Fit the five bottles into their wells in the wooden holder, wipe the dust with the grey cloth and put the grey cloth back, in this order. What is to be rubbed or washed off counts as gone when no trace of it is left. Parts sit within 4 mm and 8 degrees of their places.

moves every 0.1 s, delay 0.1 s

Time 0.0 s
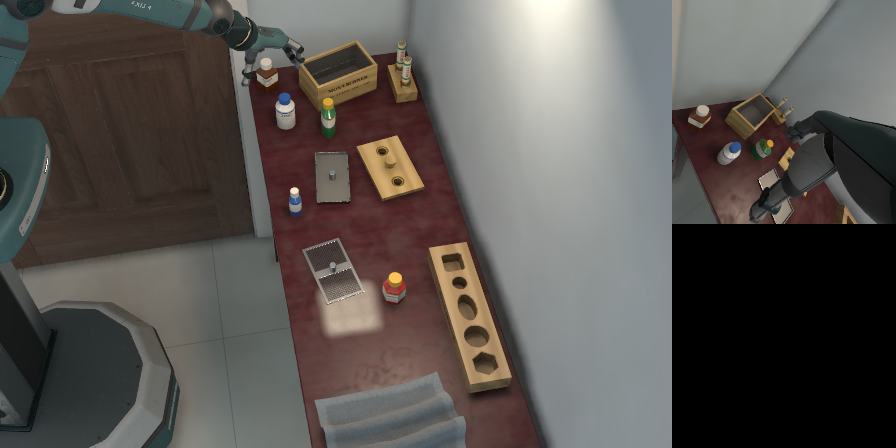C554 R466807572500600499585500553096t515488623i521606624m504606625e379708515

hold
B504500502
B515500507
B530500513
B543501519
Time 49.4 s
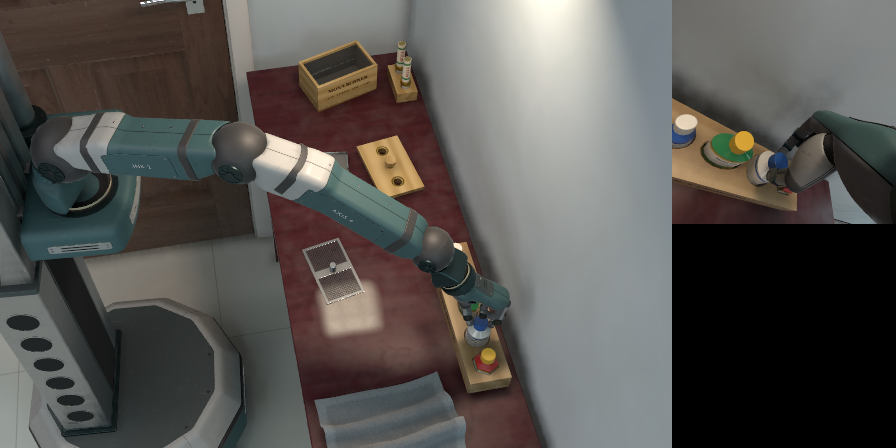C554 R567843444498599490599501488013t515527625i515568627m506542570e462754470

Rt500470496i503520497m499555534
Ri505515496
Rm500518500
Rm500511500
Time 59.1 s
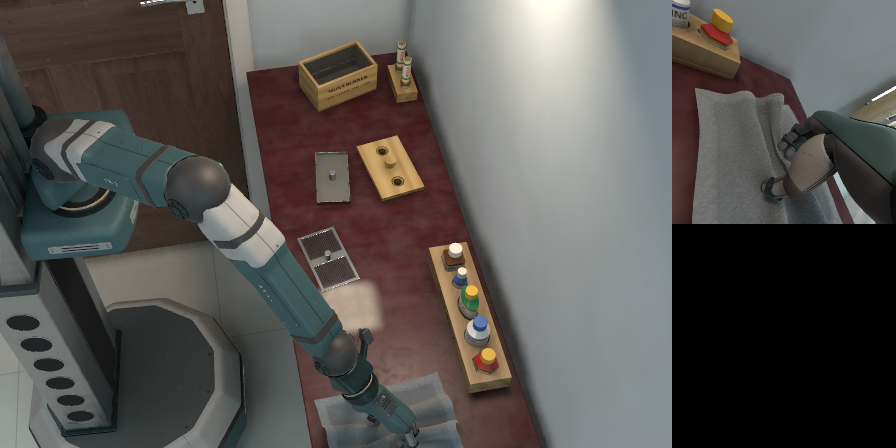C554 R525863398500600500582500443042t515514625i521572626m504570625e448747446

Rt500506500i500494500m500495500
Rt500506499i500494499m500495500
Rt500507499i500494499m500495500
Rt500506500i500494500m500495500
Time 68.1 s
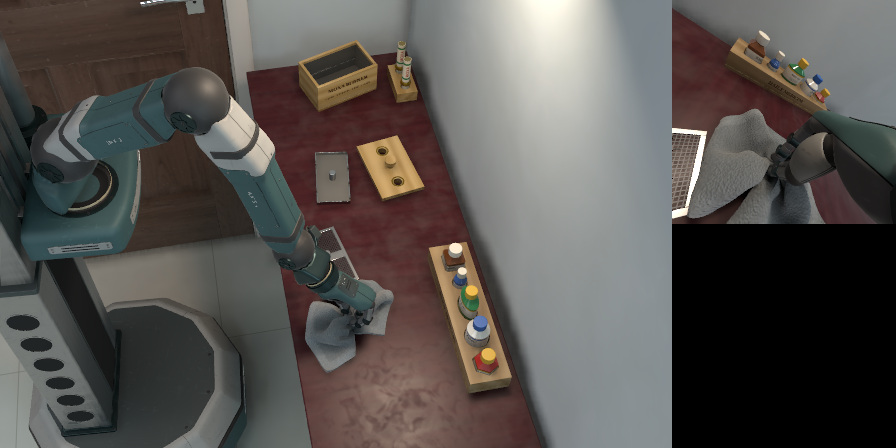C554 R509858456499600500596501470000t517534625i522551626m502547625e447725471

R500454499
R501453496
R503461490500502500500
R505472483500503500500
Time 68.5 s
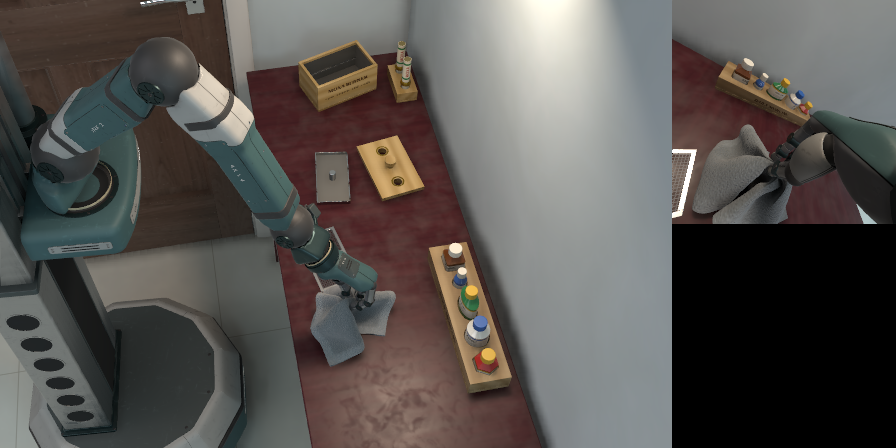C554 R509840456500600500595500470000t517534625i522551626m502547625e436712475

R508483473500505500500
R512490462500506500500
R514496453500507500500
R515499446500508500500
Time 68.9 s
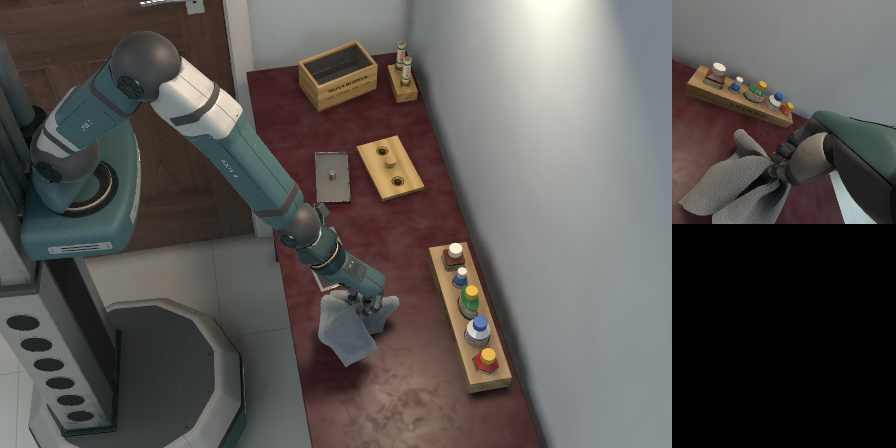C554 R513831444500600500593500464000t517534625i522551626m502547625e433710472

R516500443500509500500
R516500442500508500500
R515501444499507500500
R514502447499507499500m503490494
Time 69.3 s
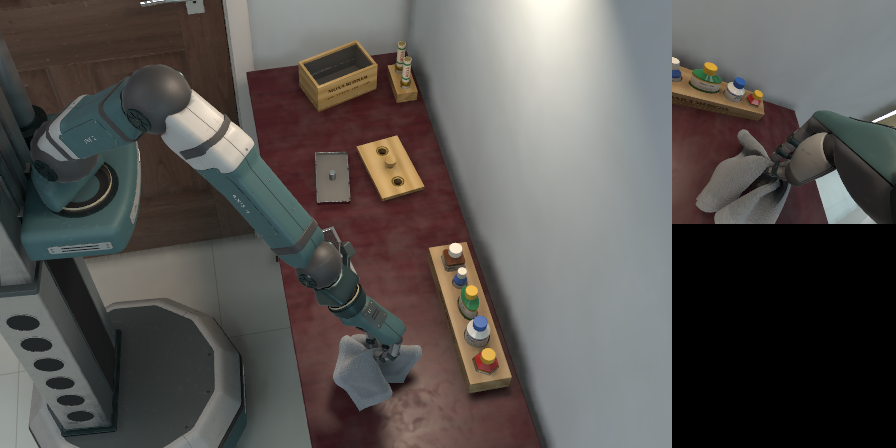C554 R520830421499600500588501452000t516534625i522550626m502547625e437718462

R511507456500506499500
R508513466500504500500
R506523477499502500500
R503532485499501499500
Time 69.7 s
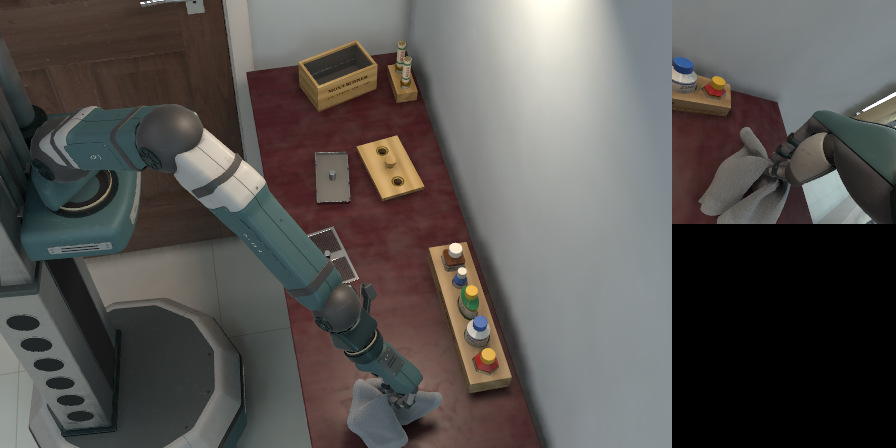C554 R526834402499600501583501445000t516534625i522550626m503548625e441728453

R501538493
R500541497
R500535499
R500526500
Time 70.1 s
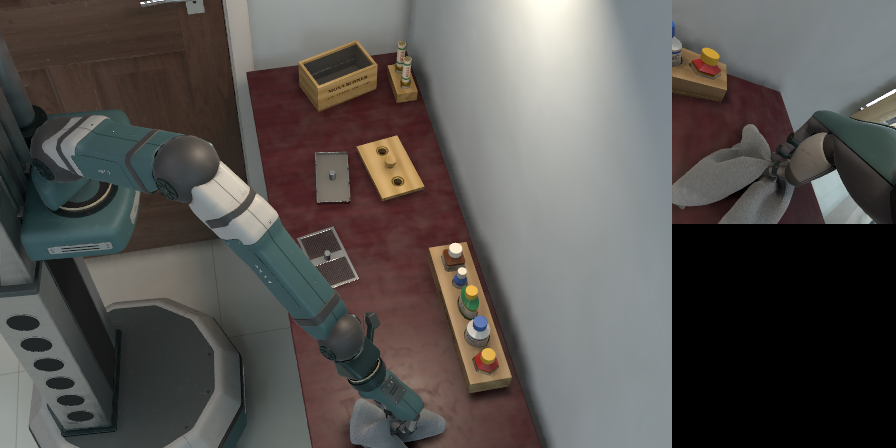C554 R527849397500600500583500444000t516534625i522550626m503548625e446739448

R500513501
hold
R499500500
hold
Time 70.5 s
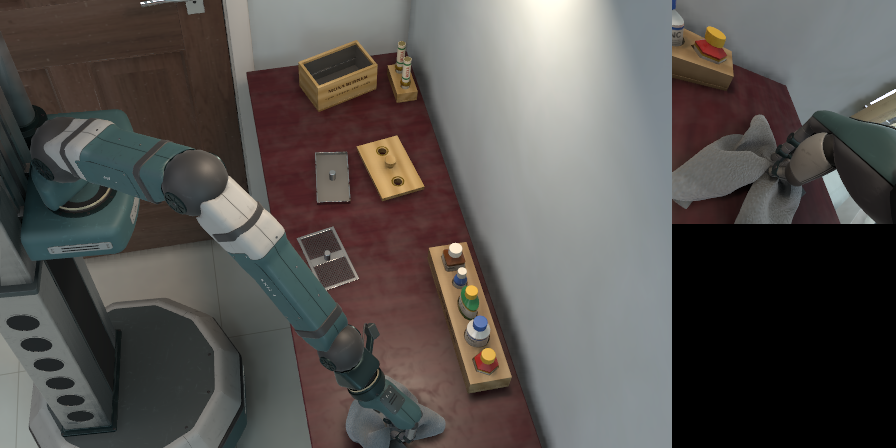C554 R527856397500600500583500444000t516534625i522550626m503548625e448744447

hold
hold
Rt502530488i497481491m502493496
R500499500t500510496i499501499m500511500
Rt499484500i500526502m500527501
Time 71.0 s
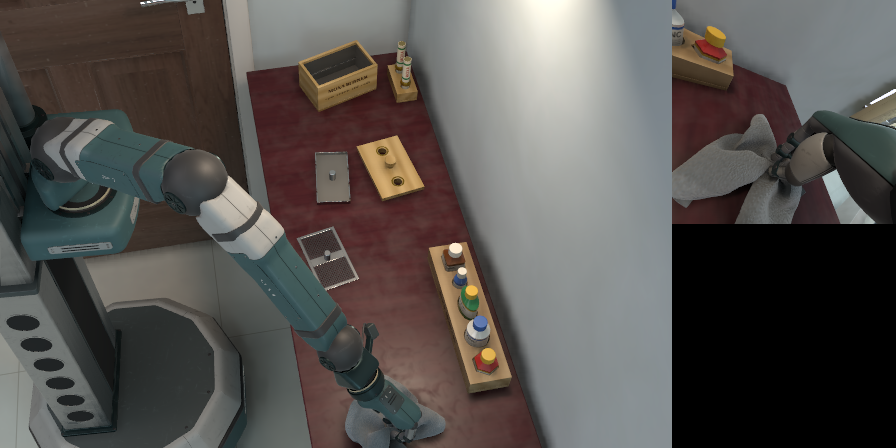C554 R527856397500600500583500444001t516534625i522551626m504549626e448744447

Rt499473500i500530500m500529501
Rt499473500i499526498m501521499
R500499500t500486499i499514498m501513499
Rt500496499i500505499
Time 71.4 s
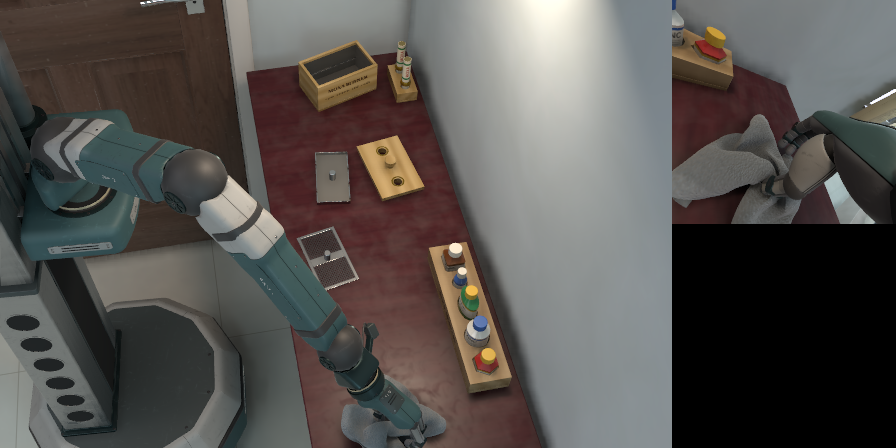C554 R527856397500600500583500444055t515510625i521581626m504579626e448744447

hold
hold
R500499500
hold
R500498500
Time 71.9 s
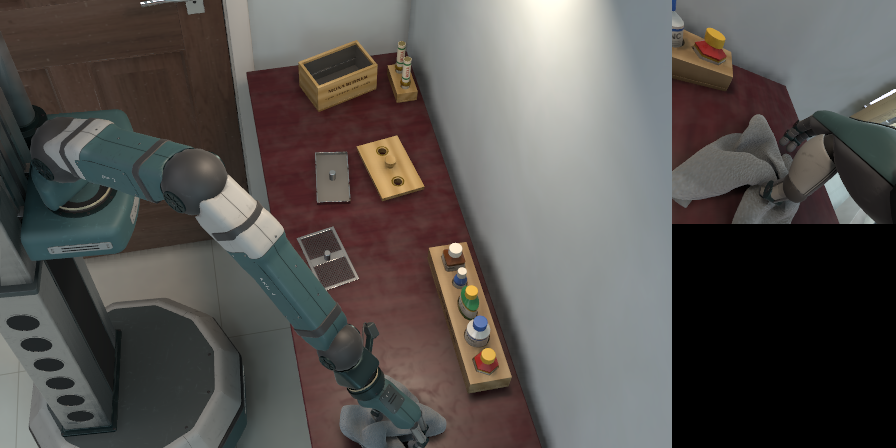C554 R527856397500600500583500444060t515509624i521584625m504584626e448743447

R500494500
R498487501
R494476504
R489466507
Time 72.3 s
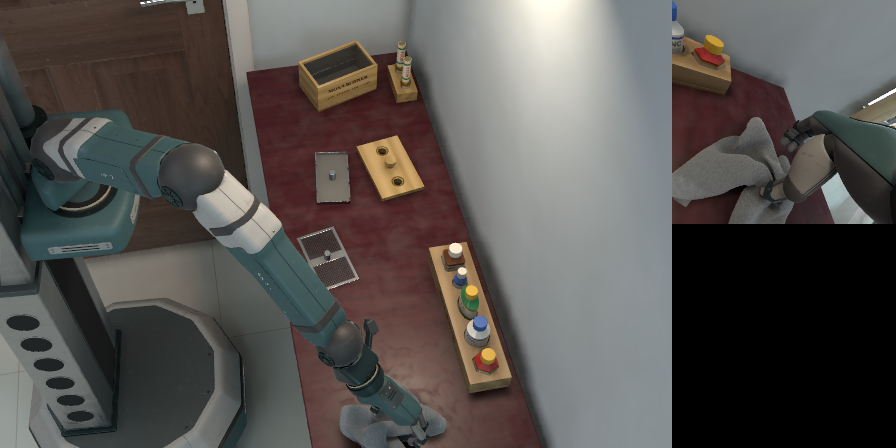C554 R526852398500600500583500444060t515509624i521584625m504584626e447741448

R483459511
R479457514
R478460515
R480464513
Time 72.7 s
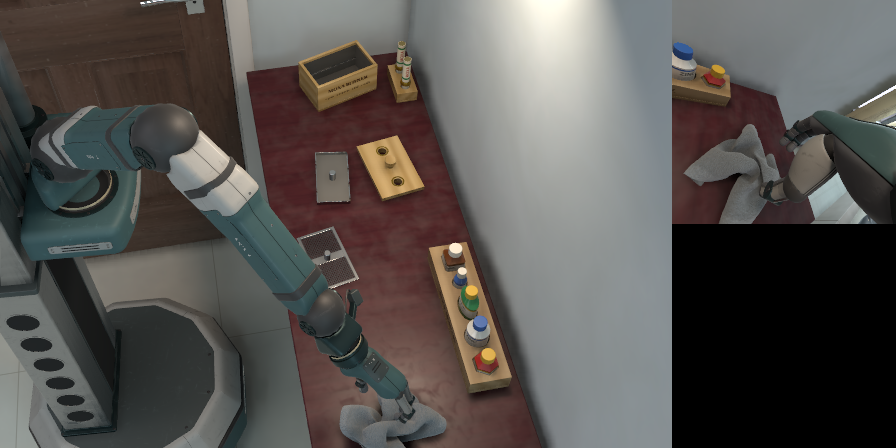C554 R519834403501600499583499444060t515509624i521584625m504584626e439725453

R485473510
R489482507
R495491504
R499497501
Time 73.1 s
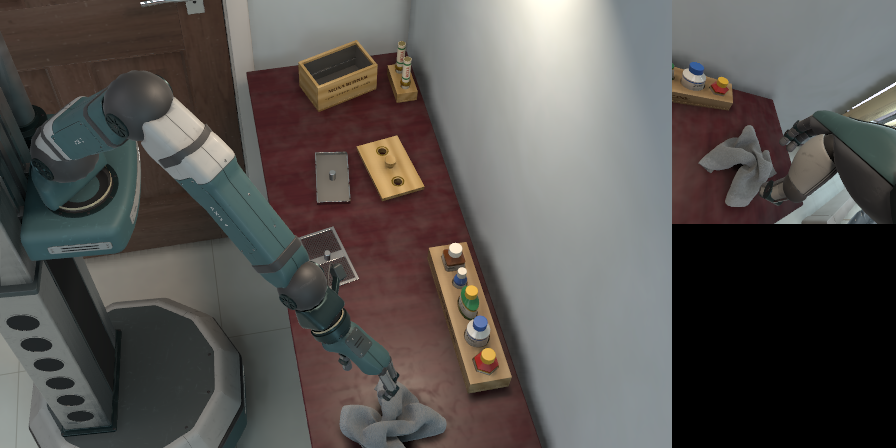C554 R512823407500600499583499444060t515509624i521584625m504584626e431715458

hold
hold
hold
hold
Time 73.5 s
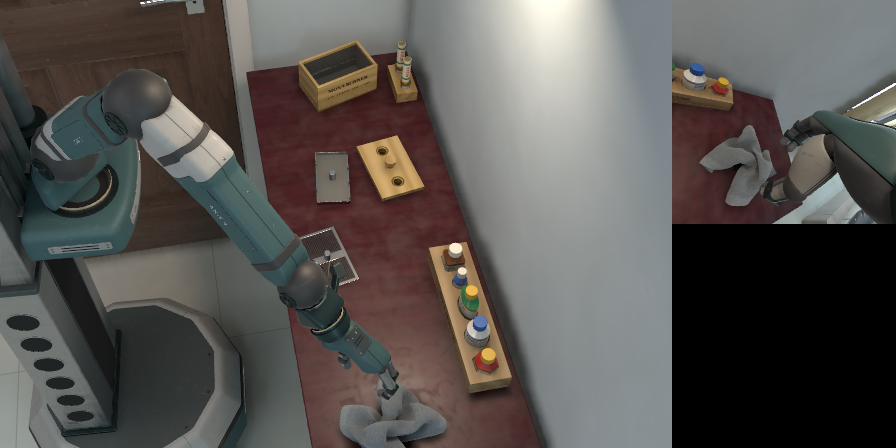C554 R512823407500600500583500444060t515509624i521584625m504584626e431714458

hold
hold
hold
hold
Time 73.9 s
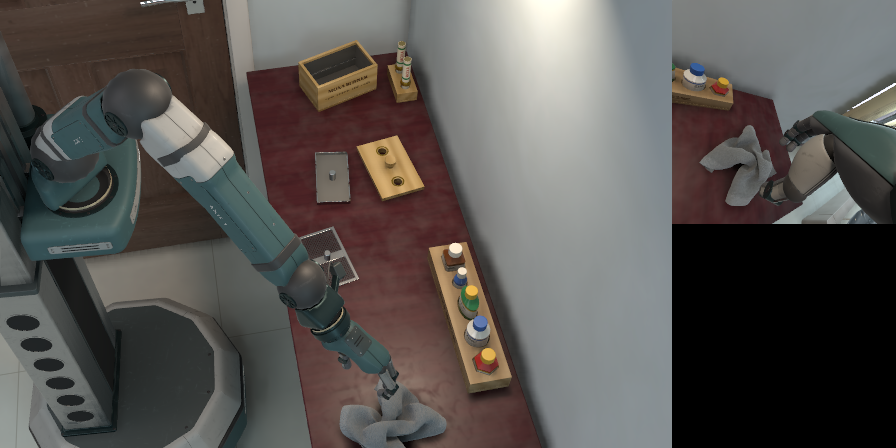C554 R512823407500600500583500444060t515509624i521584625m504584626e431714458

done
